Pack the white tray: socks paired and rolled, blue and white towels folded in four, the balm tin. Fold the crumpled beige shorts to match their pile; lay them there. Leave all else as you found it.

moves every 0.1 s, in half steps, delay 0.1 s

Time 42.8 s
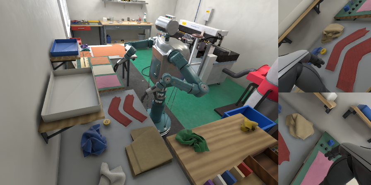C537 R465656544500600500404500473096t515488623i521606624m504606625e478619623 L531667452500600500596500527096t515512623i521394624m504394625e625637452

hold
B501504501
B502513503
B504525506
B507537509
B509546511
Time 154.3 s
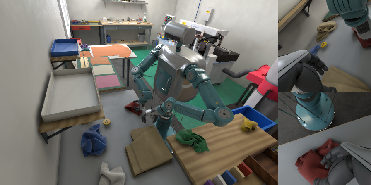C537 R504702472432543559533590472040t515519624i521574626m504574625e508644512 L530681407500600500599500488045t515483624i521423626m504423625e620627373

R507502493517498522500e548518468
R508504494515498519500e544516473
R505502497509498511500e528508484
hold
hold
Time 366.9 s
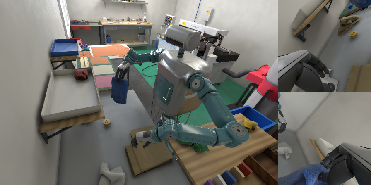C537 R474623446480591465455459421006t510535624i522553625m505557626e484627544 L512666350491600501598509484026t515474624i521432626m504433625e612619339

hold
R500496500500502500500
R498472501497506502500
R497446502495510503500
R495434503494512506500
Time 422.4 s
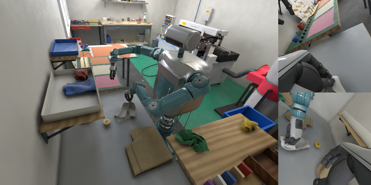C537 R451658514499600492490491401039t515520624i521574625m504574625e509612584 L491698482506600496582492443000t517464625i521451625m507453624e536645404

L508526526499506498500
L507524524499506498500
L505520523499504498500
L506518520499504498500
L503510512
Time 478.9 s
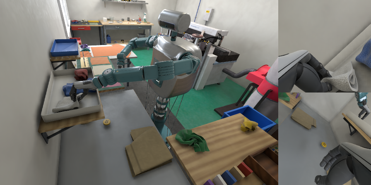C537 R465668520499599489486489402024t515527624i521566625m504567625e496606613 L422619386453586481580550533001t510470623i521456623m504454625e534572394

L512520504506500487500e499494503
L512520504506500487500e500500500
L509512503505500489500e502500499
L504506502503500493500e498502501
L501504502
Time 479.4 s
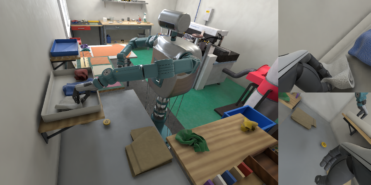C537 R465668520499599489486489402024t515527624i521566625m504567625e496606613 L425624387462591485584541534001t510471623i521456623m504454625e534571394

hold
hold
Lt508470489i497517491
Lt507477493i498508496m501502497
Lt506493499i500487503m500489500
Lt505504501i500479503m500475503
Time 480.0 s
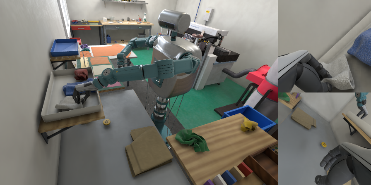C537 R465668520499599489486489402024t515527624i521566625m504567625e496606613 L425624388462591485584541534002t510471624i520455624m504452625e534571394

Lt506506501i501477501m500480501
Lt504509501i501481498m501487499
Lt501504500i500492499m500497498
Lt500501500i500498500
Li500502501m500501500
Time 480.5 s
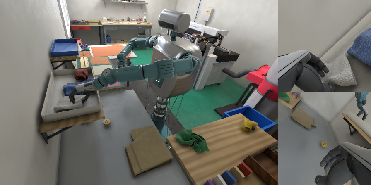C537 R465668520499599489486489402024t515527624i521566625m504567625e496606613 L425624388462591485585541534032t516476624i521429624m504430625e534571394

L502500499
hold
L503498501
hold
L503498501
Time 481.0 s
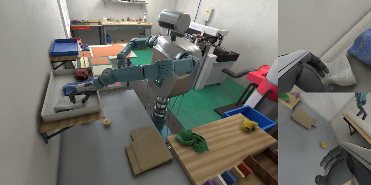C537 R465668520499599489486489402024t515527624i521566625m504567625e496606613 L425623388462591485585541534030t515476624i521431625m504431625e534571394

L503498501
L504496502
L507494503
L508492502
L509490503
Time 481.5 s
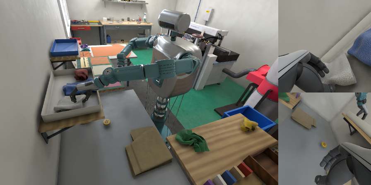C537 R465668520499599489486489402024t515527624i521566625m504567625e496606613 L427622388462591485584541534030t516476624i521431625m504431625e536570393

L511486505
L513484506
L516476506
L517466508
L520458508
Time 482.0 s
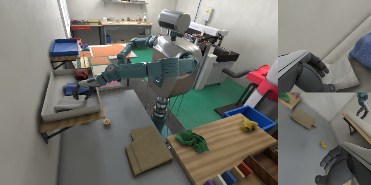C537 R465668520499599489486489402024t515527624i521566625m504567625e496606613 L430617390462591485584541534030t516476624i521431625m504431625e539566390

L523454509
L524454511501500497500e521466496
L527456511e524464496
L529456515501500497500e524466496
L530458516502500496500
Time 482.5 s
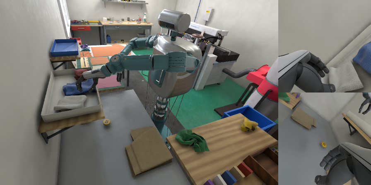C537 R465668520499599489486489402024t515527624i521566625m504567625e496606613 L437604393463592485585540534030t516476624i521431625m504431625e545558389

L531458518502500496500
L532460520
L520474513501500497500
hold
hold
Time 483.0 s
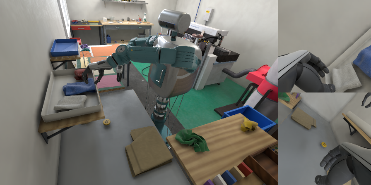C537 R465668520499599489486489402024t515527624i521566625m504567625e496606613 L443597396465593486586538535030t516476624i521431625m504431625e550553388

hold
L522502512497506492500t500503500i500497500m500497500
L544502523494510487500t500508500i500491500m500491500
L554502527493512486500t500513500i500486500m500486500e530478495
L551506526493512483500t500516500i500484500m500483500
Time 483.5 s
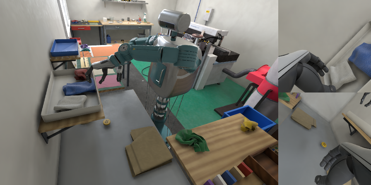C537 R465668520499599489486489402024t515527624i521566625m504567625e496606613 L451597400471594484590532528046t515483625i521422626m504422625e554551387

L549508527495512482500t500518500i500483500m500483500
L546510527495512482500t500516500i500485500m500485500
L543512525493514483500
L538514525493514483500
L533514524493512483500
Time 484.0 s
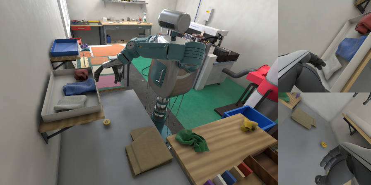C537 R465668520499599489486489402024t515527624i521566625m504567625e496606613 L463600407484597481597519516087t515504625i521402626m504402625e559548386

L528516525495512484500
L523518523495512484500
L518520519493512483500e491490511
L510522519493512483500e486490514
L505522518495514484500
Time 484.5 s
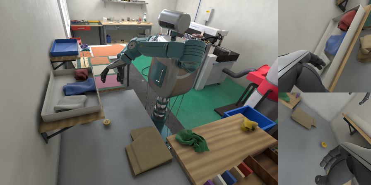C537 R465668520499599489486489402024t515527624i521566625m504567625e496606613 L469605412495597477600506505088t515504625i521402626m504402625e558547387

L498528516496518491500
L496536515496522498500
L497548517497524499500
L497558517497524499500
L495568518497524502500e484526494
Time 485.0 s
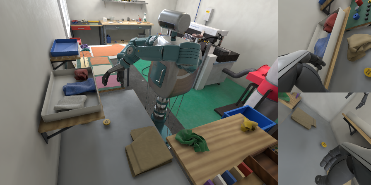C537 R465668520499599489486489402024t515527624i521566625m504567625e496606613 L469614417496596474599500486088t515504625i521402626m504402625e555550387

L493576519497524502500
L493584519498524501500e478550488
L495588518498524501500e478564485
L496588515497524502500e479562490
L496588515497524502500
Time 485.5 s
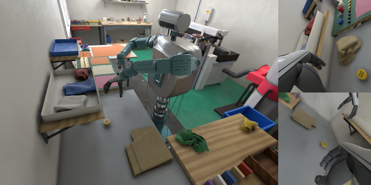C537 R465668520499599490486489402024t515527624i521566625m504567625e496606613 L467638422488596473593501463088t515504625i521402626m504402625e548564385

L494584516497524502500
L494582513498524501500
L495574511498524501500
L495568511497522502500
L494562509497518502500
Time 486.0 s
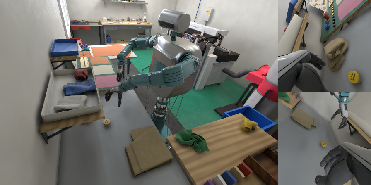C537 R465668520499599490486489402024t515527624i521566625m504567625e496606613 L465657425482595474583500445088t515504625i521402626m504402625e544575385

L493556507498512501500
L492552506500508500500e483532511
L489552505500508500500e483530514
L488550503500508500500e484532513
L488550503500508500500e484532515
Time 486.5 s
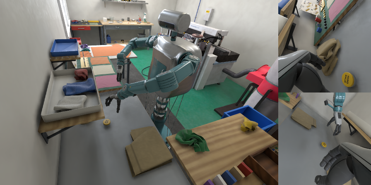C537 R465668520498599489486489402024t515527624i521566625m504567625e496606613 L462673427479594475577500436088t515504625i521402626m504402625e538586388

L487550502498508501500e483532518
L483544504499508503500e482528519
L483544504501508502500e483526521
L483542499500508500500
L480538499498508501500
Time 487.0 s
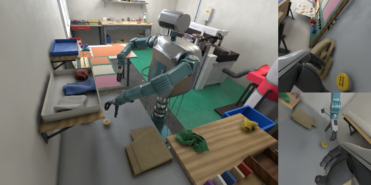C537 R465668520498599489486489402024t515527624i521566625m504567625e496606613 L458686427477594476572500430088t515504625i521402626m504402625e533593394

L482542498498508501500
L482538498500508500500
L483532497500506500500
L486518497498504501500
hold
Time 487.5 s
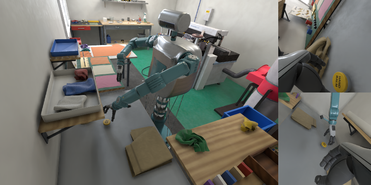C537 R465668520499599489486489402024t515527624i521566625m504567625e496606613 L453695427475594477567500426088t515504625i521402626m504402625e527597402

L500500500
hold
L500504500
L496520498
L494538494
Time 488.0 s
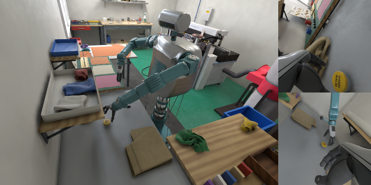C537 R465668520499599489486489402024t515527624i521566625m504567625e496606613 L453695427475594477567500426088t515504625i521402626m504402625e527598402

L494544494
L495540496
L496534498
L496530498
L496528498
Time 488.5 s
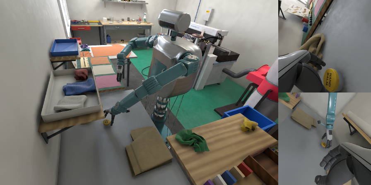C537 R465668520499599490486489402024t515527624i521566625m504567625e496606613 L452706426475594477567500426088t515504625i521402626m504402625e525606408

L497524499
L498518501
L500514500
L500508500
hold
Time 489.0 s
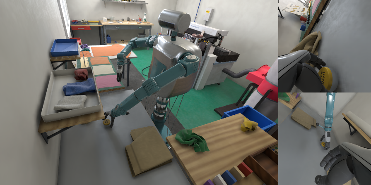C537 R465668520499599489486489402024t515527624i521566625m504567625e496606613 L451711425475594476567500426088t515504625i521402626m504402625e525612413

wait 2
Lt500496500i500504500m500505500
hold
Lt500496500i500504500m500505500
Lt500496500i500504500m500505500
Lt500496500i500504500m500505500
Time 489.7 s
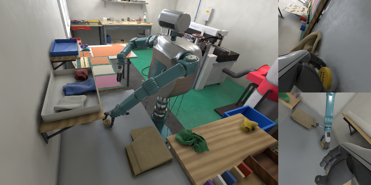C537 R465668520499599489486489402024t515527624i521566625m504567625e496606613 L451711426475594476567500426078t516500625i521407626m504407625e525612413

Lt500496500i500504500m500505500
Lt500496500i500504500m500505500
Lt500496500i500504500m500505500
Lt500496500i500504500m500505500
Lt500496500i500504500m500505500
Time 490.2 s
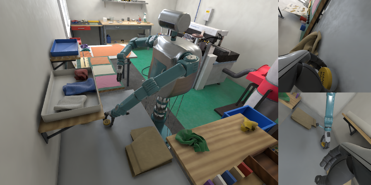C537 R465668520499599489486489402024t515527624i521566625m504567625e496606613 L451711426475594476567500426065t516494625i521413626m504415625e525612413

Lt500496500i500504500m500505500
Lt500496500i500504500m500505500
Lt500496500i500504500m500505500
Lt499496500i500505500m500501500
Lt499501500i500505500m500499500
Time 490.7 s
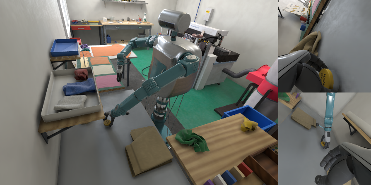C537 R465668520499599489486489402024t515527624i521566625m504567625e496606613 L451711425475594476567500426054t516489625i521419626m504421625e525612413

Li500505500
Li500506500
Lt501492499i500503499m500503499
Lt501484499i500506499m500505499
Lt501478497i500510498m500506499
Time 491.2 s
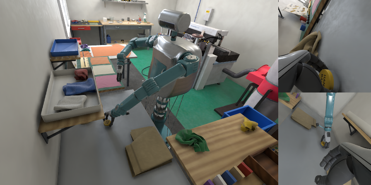C537 R465668520499599489486489402024t515527624i521566625m504567625e496606613 L451711426475594476567500426051t515489624i521424625m504421625e525612413

Lt501481498m500506499
Lt501481497i499513498m500508499
hold
hold
L501490497
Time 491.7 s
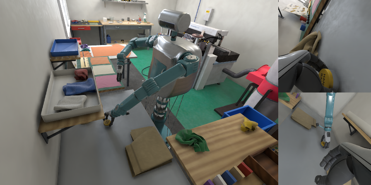C537 R465668520499599489486489402024t515527624i521566625m504567625e496606613 L451711426475594476567500426049t515487624i521424625m504422625e525612413

L504480495
L506472494
L508466497
L509460496
L509458496
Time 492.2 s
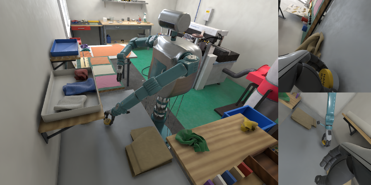C537 R465668520499599489486489402024t515527624i521566625m504567625e496606613 L453705425475594476567500426049t515487624i521424625m504422625e527605406

L510454493
L513446494
L517438493
L520430494
L523424495
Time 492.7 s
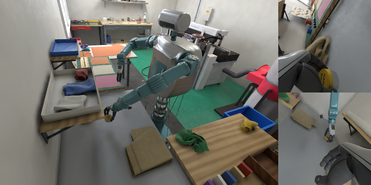C537 R465668520499599489486489402024t515527624i521566625m504567625e496606613 L456690423474594476567500426049t515487624i521424625m504422625e531592396

L523420495502500499500
L522416493
L521414491
L518422491
L516430492
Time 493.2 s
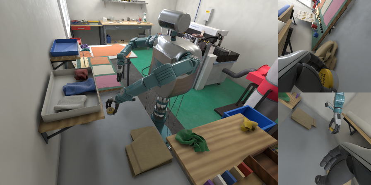C537 R465668520499599489486489402024t515527624i521566625m504567625e496606613 L462668421474594477567500426049t515487624i521424625m504422625e537571391

L512434492e520438501
L509436492e524452496
L508440490e526464492
L505436489e538482477
L504426488e551502461
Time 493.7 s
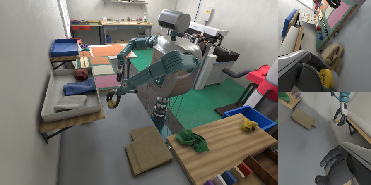C537 R465668520499599489486489402024t515527624i521566625m504567625e496606613 L465651419474594477567500426049t515487624i521424625m504422625e544560389

L503420486e555516456
L501416483e550520462
L500416481e539518472
L500418481
L497422481
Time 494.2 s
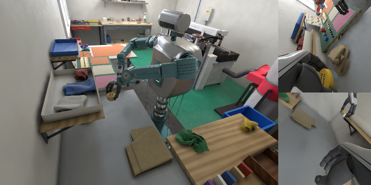C537 R465668520499599489486489402024t515527624i521566625m504567625e496606613 L465629414475594477567500426049t515487624i521424625m504422625e556563380

L494426480
L494438480
L491448479
L485458477
L475466473e485492510
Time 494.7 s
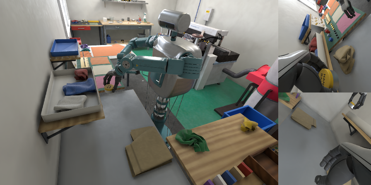C537 R465668520499599489486489402024t515527624i521566625m504567625e496606613 L463612409475594477567500426049t515487624i521424625m504422625e558561380

L462472468e472494516
L449474467t500481497m501508498
L446482466
L449488469
L456494474
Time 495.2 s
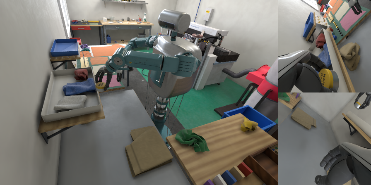C537 R465668520499599490486489402024t515527624i521566625m504567625e496606613 L452606400475594477567500426049t515487624i521424625m505422625e548562385

L464500478
L469508482
L473516484
L475522488
L479528490
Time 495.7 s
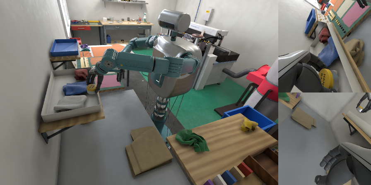C537 R465668520499599490486489402024t515527624i521566625m504567625e496606613 L443608395475594477567500426049t515487624i521424625m505422625e539567390

L486522493
hold
hold
hold
L497514495
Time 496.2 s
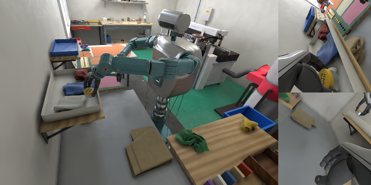C537 R465668520499599489486489402024t515527624i521566625m504567625e496606613 L441611394475594477567500426049t515487624i521424625m505422625e537569391

L493528490
L493534490
L497532492e496512501
L499528496e499508498
L500528500e501510497
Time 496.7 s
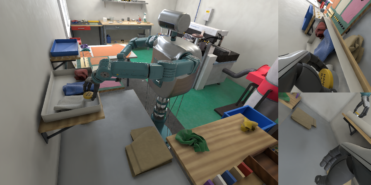C537 R465668520499599489486489402024t515527624i521566625m504567625e496606613 L440618392475594477567500426049t515487624i521424625m505422625e536572392

L500528500e501512497
L500528500
L500522500
L500520500
L500516500t502481498m500508498
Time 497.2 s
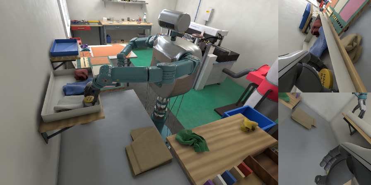C537 R465668520499599489486489402024t515527624i521566625m504567625e496606613 L439625392475594477567500426049t515487624i521424625m505422625e536576391

L500512500
L500510500
L500508500t501479497i500514498
L501506502
hold
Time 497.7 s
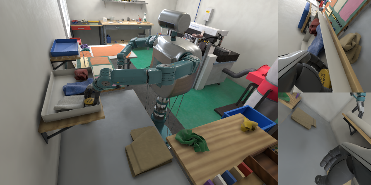C537 R465668520499599489486489402024t515527624i521566625m504567625e496606613 L439628392475594477567500426049t515487625i521425626m504422625e536577391

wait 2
Lt502481498i499511498m500507499
Lt501491499i499502499m500501500
Lt501501500i499492500m500494500
Lt501505500i500489500m500492500
Lt501506500i500490500m500492500
L499500498m500496500
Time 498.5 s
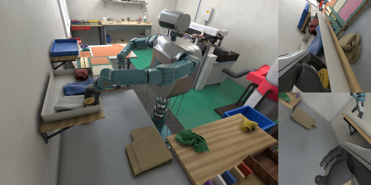C537 R465668520499599489486489402024t515527624i521566625m504567625e496606613 L440628392475594477567500426059t515490625i521416626m504416625e536577391

Lt500502500
Li500501500
Li500501500
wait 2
L500490500
L500480500
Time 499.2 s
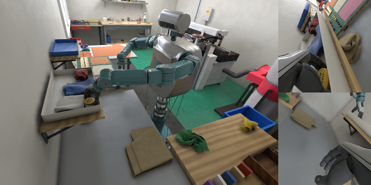C537 R465668520499599489486489402024t515527624i521566625m504567625e496606613 L439628392475594477567500426065t515493625i521414626m504413625e536577391

L500472500
L501468502
L500464500
L500460500
L503456501
